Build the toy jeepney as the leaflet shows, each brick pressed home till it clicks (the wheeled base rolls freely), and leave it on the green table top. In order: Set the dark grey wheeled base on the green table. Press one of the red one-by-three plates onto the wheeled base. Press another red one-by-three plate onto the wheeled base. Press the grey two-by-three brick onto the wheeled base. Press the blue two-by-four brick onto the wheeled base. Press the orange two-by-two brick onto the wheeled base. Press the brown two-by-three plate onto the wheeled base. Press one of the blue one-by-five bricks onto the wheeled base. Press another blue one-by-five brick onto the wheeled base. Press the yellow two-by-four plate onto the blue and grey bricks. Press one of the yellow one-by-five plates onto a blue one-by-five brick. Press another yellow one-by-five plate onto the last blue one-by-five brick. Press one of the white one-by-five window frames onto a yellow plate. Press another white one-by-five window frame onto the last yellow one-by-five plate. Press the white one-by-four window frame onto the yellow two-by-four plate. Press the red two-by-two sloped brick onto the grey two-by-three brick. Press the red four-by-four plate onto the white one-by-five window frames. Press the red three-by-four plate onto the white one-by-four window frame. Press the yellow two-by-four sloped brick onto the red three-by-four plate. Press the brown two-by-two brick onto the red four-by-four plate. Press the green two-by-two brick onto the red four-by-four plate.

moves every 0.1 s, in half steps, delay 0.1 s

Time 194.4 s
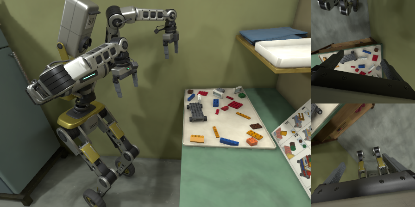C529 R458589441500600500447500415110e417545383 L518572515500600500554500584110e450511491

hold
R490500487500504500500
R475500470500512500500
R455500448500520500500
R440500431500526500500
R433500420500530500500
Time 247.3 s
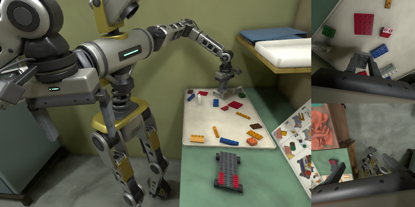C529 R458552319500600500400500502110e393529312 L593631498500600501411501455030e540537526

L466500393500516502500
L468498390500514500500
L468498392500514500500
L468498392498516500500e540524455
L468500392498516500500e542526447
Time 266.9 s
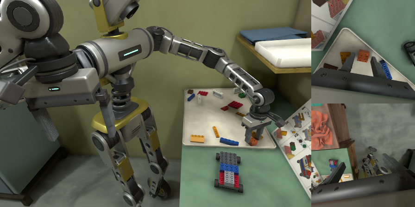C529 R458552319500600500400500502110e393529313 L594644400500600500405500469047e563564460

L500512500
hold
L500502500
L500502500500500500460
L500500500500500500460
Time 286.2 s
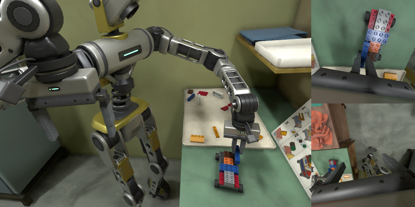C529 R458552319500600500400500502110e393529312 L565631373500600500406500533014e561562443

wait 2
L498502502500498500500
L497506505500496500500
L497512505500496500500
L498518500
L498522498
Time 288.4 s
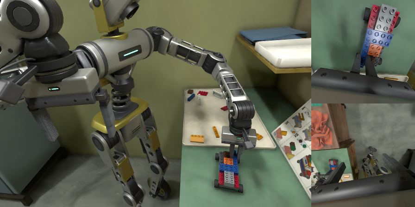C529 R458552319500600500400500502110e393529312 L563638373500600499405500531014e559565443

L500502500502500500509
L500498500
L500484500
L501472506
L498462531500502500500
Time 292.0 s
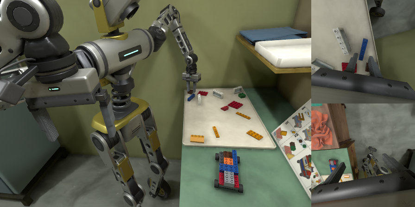C529 R458552319500600500400500502110e394529312 L547636516500600500421500562032e518517535

L504526497
L502536498
L500540498
L500532500
L500518500
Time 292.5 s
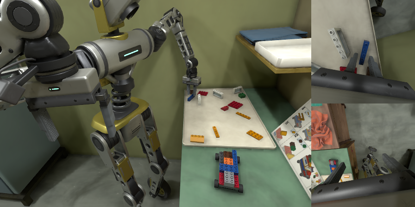C529 R458552319500600500400500502110e394529312 L547643515500600500421500562032e523522534

L500508500
hold
hold
L500500500500500500468
hold
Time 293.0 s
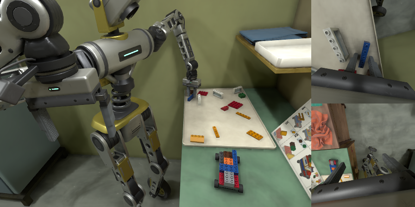C529 R458552319500600500400500502110e393529312 L547645515500600500421500562032e525524534

hold
hold
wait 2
L500482500e485488505
L500464500e471478508
L500448500e463466507
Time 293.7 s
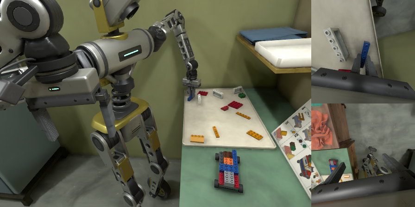C529 R458552319500600500400500502110e393529312 L547644515500600500421500562014e524523534

L499440494e458462506
L500442469500496502500
L502452440500494500500
L503470414500492500500
L504486397500492500500
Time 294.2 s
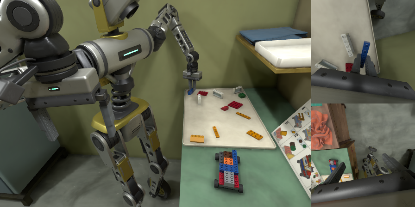C529 R458552319500600500400500502110e393529313 L547631511500600500420500560014e516516536

L504496389500492500500
L504498389498492500500
L504498389498492500500
L502498389500492500500
L502500389500494500500
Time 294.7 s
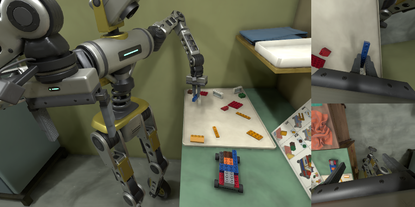C529 R458552319500600500400500502110e393529313 L548628483500600500416500554014e529527533

L502500389500494500500
L504498389500492500500
L505498391500492500500
L505498391498492500500
L502498389498492498500e559550407
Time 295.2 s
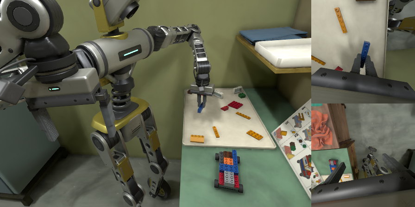C529 R458552319500600500400500502110e393529313 L549627450500600501412499548014e549545517

L502500389500492498500e555542397
L502500389500494500500e546536393
L502498389500494500500
L502498389498492500500
L505498391498492500500
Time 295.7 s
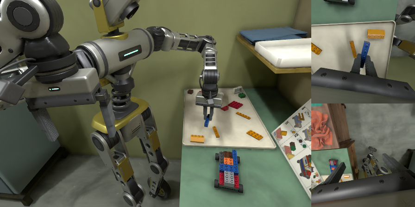C529 R458552319500600500400500502110e393529312 L550627423500600500410500543014e563557490

L505498391500492500500
L504498389500494498500
L503500391498494498500
L502508400498492500500
L503516414498492500500
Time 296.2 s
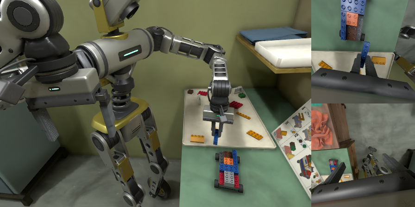C529 R458552319500600500400500502110e393529312 L551627391500600500407500536014e564562461

L503522442500494500500
L502526469500496498500
L500518488
hold
hold
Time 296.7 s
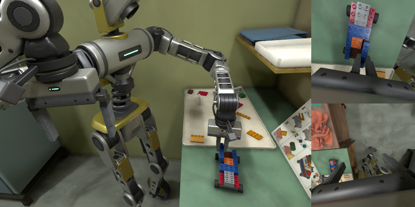C529 R458552319500600500400500502110e393529312 L551632377500600500405500531014e561565447

hold
hold
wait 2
L502512500
L502524500
L502526498
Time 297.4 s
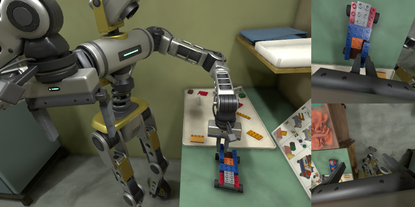C529 R458552319500600500400500502110e393529312 L552633377500600500405500531014e560565447

L503520495
L503514495
L500512498
L498522500
L496530503
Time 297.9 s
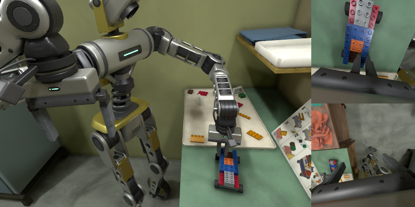C529 R458552319500600500400500502110e393529312 L552638376500600500405500531014e559568446

L497528505
hold
L499516506
L502506508
L501504506
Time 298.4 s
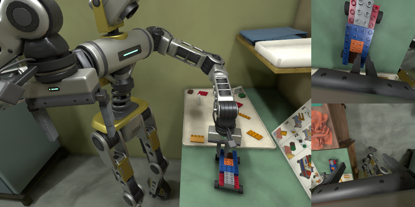C529 R458553319500600500400500502110e393529313 L552638376500600500405501531014e559568446

hold
hold
hold
L500502502502500500510
L500502502502500500509
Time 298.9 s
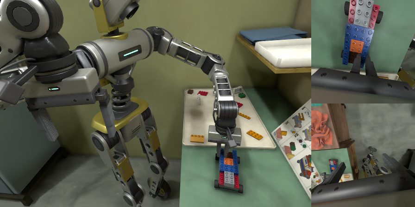C529 R458552319500600500400500502110e393529312 L552638376500600500405500531015e559568446

hold
hold
L500492500
L500478500
L512466510500506500500
L535460524500516500500
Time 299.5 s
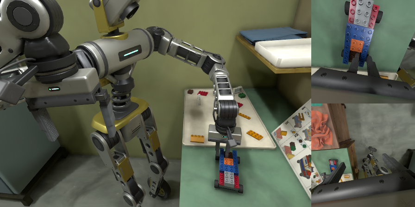C529 R458552319500600500400500502110e393529312 L552637376501600500405500531023e559567446

L557470540500524502540
L573490551500528502540
L580506555500528500538
L581512557500528500500
L581516557500528500500
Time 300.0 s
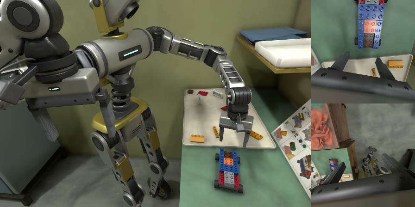C529 R458552319500600500400500502110e393529312 L565631385500600500412500548077e564562457

L583518557500528500500
L581520557500528500500
L580520555500528500500
L576520554500528500500
L571520549500528500500
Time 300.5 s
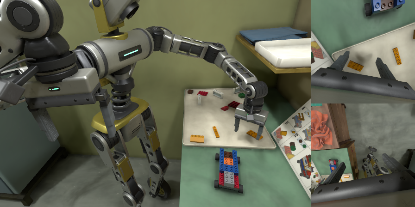C529 R458552319500600500400500502110e393529312 L587636401500600500427500569079e565560467

L559516541500528500500
L542512528500526500500
L524506516500518498500
L509502506
hold
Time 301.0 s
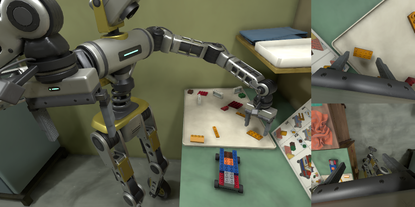C529 R458552319500600500400500502110e393529312 L603640412500600500447500585079e565561468

hold
hold
L500512500
L500524500
L500532500
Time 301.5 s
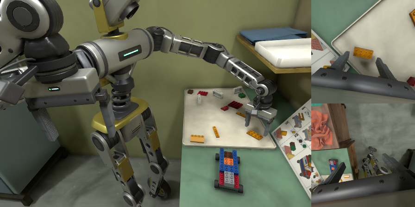C529 R458552319500600500400500502110e393529312 L603641412500600500447500585079e565561468

L500532500
L500526500
L500516500
hold
L500502500
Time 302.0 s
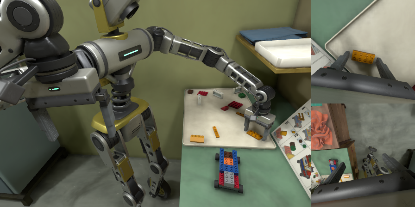C529 R458552319500600500400500502110e393529312 L603648412500600500447500585079e564564465

L500500500500500500460
L500500500500500500460
L500500500500500500460
L500500500500500500490
L500500500500500500490
L500500500500500500490
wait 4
L500484500
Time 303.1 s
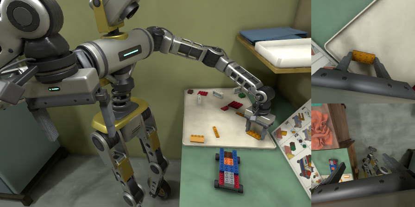C529 R458552319500600500400500502110e393529312 L603648412500600500447500585062e564565465

L497468496500498500500
L482456481500490500500
L464452462500482502500
L446458443500476502500
L435468431500476500500
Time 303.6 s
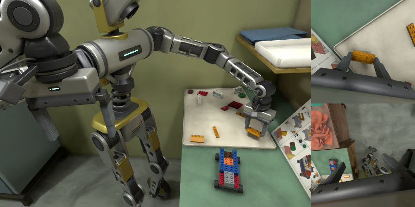C529 R458552319500600500400500502110e393529312 L600640408500600500441500581062e565561467

L430478426500476500500
L431482428500476500500
L428484427500476500500
L430486426500476500500
L428488427500476500500
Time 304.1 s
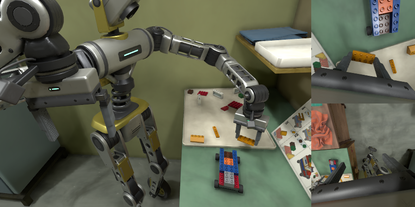C529 R458552319500600500400500502110e393529312 L579633387500600500423500564062e564561457

L430488426500476500500
L430490424500476500500
L430494426500474500500
L433502432500474500500
L444510442498476500500
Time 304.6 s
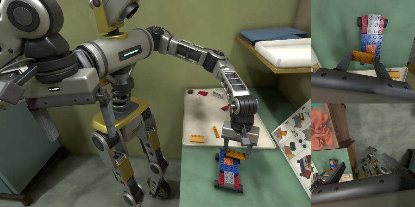C529 R458552319500600500400500502110e393529312 L560630367500600500411500545062e559562440

L462518461498480500500
L479522478500482500500
L492516491
L498506498500496500500
hold
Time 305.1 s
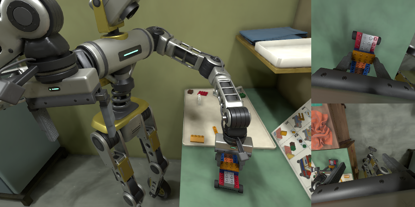C529 R458552319500600500400500502110e393529312 L553634359500600500405500531062e553565430

hold
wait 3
L500502500
L500504500
L500506500
L500506500
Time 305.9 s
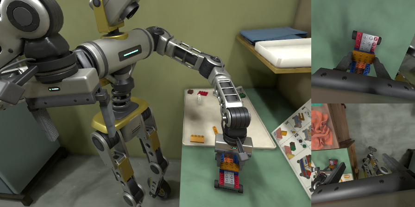C529 R458552319500600500400500502110e393529312 L553635360500600500405500531062e553565430

L502504500
L502506500
L500518500
L498532502
L497534505
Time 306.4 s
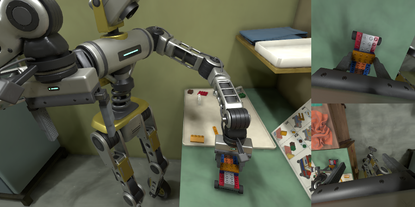C529 R458552319500600500400500502110e393529312 L553636359500600500405500531062e552566430

L499526504
L499516506
L501506506
L501504504
hold
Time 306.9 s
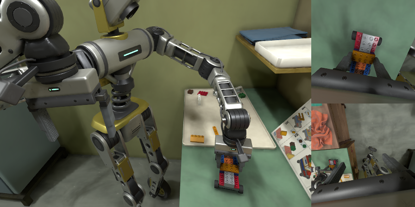C529 R458553319500600500400500502110e393529313 L553636359500600500405500531062e552566430

hold
hold
L500504502500500500510
L500504502500500500509
hold
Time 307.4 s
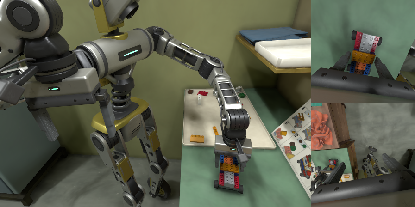C529 R458552319500600500400500502110e393529312 L553637360500600500405500531072e552566430

hold
L500492500
L500478500
L503468516500498500500
L505464544500494500500
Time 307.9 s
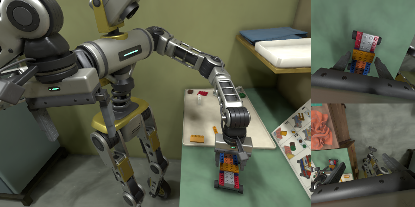C529 R458552319500600500400500502110e393529312 L553634360500600500405500531071e553565431

L509474574500490500461
L513492593502488500500
L513508604502490502500
L513514604500490502500
L513516604500490502500
